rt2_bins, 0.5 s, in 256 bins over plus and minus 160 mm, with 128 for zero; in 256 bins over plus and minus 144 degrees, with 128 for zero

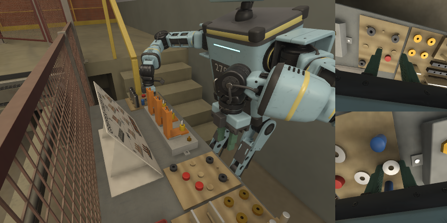R 408 -316 12, 0 0 -100, 0 100 0, 34. L 357 315 163, -1 1 -100, 0 100 1, 38. Base. Camera 683 643 546, -32 -79 -52, -92 40 -4

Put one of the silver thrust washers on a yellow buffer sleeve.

0 128 129 142 128 128 128 255 128 128 128 128 128 128 168 128 128 128
